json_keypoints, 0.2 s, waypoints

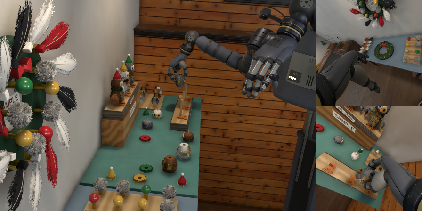R 70 -710 194, -18 19 -96, 67 -69 -27, 38, tips 15 19 124, 23 72 125, 7 72 125, -10 42 56, -22 42 51. L 554 134 482, 0 0 -100, -100 0 0, 96, tips 15 12 123, 21 -106 124, 4 -106 125, -13 -107 122, -28 -104 102. Base. Camera 1332 672 775, -59 -72 -37, -79 62 5
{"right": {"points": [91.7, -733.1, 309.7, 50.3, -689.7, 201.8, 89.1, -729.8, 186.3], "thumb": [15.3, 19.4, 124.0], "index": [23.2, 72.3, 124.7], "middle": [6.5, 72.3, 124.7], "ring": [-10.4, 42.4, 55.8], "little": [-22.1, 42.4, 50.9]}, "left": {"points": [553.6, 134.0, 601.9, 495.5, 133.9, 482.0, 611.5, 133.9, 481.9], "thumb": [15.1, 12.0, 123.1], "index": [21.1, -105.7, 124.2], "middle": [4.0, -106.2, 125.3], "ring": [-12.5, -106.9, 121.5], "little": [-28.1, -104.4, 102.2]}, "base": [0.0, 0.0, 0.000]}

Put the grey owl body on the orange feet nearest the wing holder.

{"right": {"points": [31.2, -752.2, 314.0, 3.3, -723.3, 198.9, 32.8, -754.2, 192.1], "thumb": [16.5, 37.7, 120.1], "index": [22.4, 63.2, 122.8], "middle": [5.9, 63.7, 121.6], "ring": [-10.6, 42.6, 55.7], "little": [-21.7, 42.4, 50.7]}, "left": {"points": [553.8, 134.0, 601.9, 495.8, 133.9, 481.9, 611.8, 134.0, 481.9]}}
